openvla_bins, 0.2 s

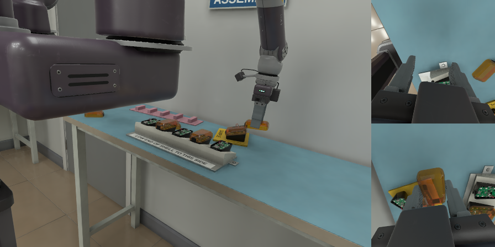R 229 -5 774, -12 94 32, -43 24 -87, 44. L -215 -84 896, -7 95 30, 89 -8 46, 65. Base. Camera 302, 8 -95 -30

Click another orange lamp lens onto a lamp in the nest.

116 129 121 129 84 115 111 104 123 143 131 86 116 176 128 128 128
